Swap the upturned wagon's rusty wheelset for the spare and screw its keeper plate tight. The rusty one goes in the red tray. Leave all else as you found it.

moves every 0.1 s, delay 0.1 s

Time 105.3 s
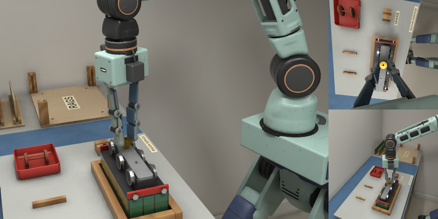C523 R478604473500600500583500556025e545504520

R500500500500554500500
R500500500500553500500
R500500500501553500500
R500500499501554500500
R500500500501554501500
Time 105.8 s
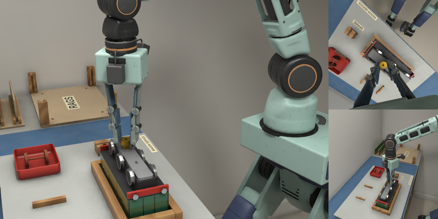C523 R478605473500600500592500460025e547503517

R500500500500554501500
R500500500500554500500e501500498
R499500500501554500500
R499501500501554500500
R500501500501554501500
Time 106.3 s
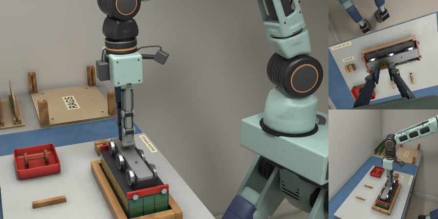C523 R478605473500600500515500401025e548503515

R500501500500554501500
R499501500500554500500
R499501500501553500500
R500501500501554500500
R500501500501554501500
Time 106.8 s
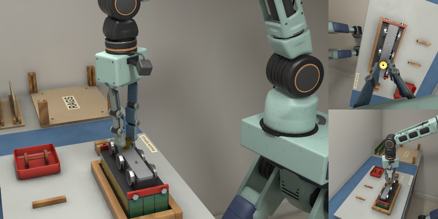C523 R478605473500600500424500435025e550503512

R500501500500553500500
R500501500500554500500
R500501500501553500500
R500501500501551500500
R500501500501534500500
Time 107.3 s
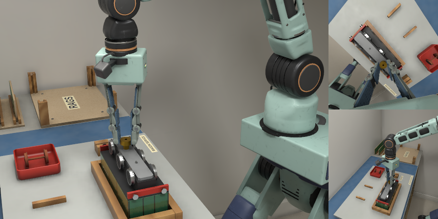C523 R478605473500600500404500527025e551503509

R500501500500516500510
R500501500500506500508
hold
hold
R500499500500496501500
